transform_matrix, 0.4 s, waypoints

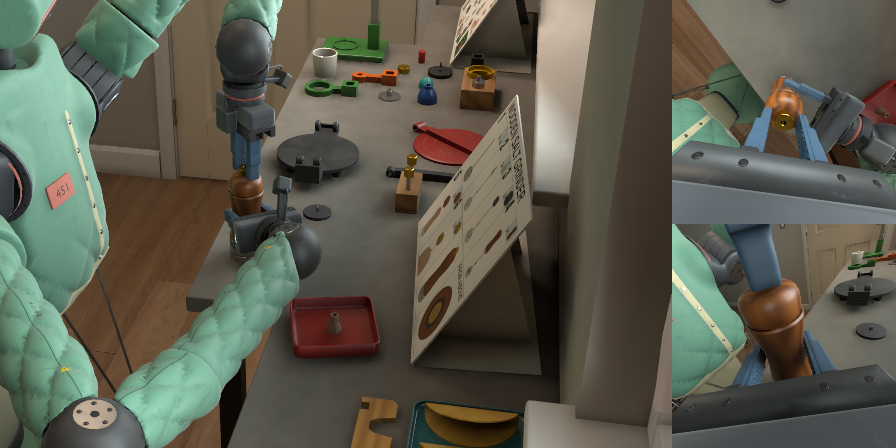R 457 15 84, -57 80 -19, 81 58 0, 48. L 458 15 171, -1 0 -100, 72 -70 -1, 33. Camera 902 -1561 1020, -16 85 -50, 98 19 2
right matrix: -0.113 0.813 -0.572 0.457 0.159 0.583 0.797 0.015 0.981 -0.001 -0.195 0.084; gripper: 0.048
left matrix: 0.697 0.717 -0.008 0.458 0.717 -0.697 0.002 0.015 -0.005 -0.007 -1.000 0.171; gripper: 0.033

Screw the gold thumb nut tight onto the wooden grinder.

right matrix: -0.112 0.813 -0.572 0.457 0.159 0.582 0.797 0.015 0.981 -0.001 -0.194 0.084; gripper: 0.038
left matrix: 0.137 0.991 -0.004 0.459 0.991 -0.137 -0.003 0.015 -0.003 -0.003 -1.000 0.171
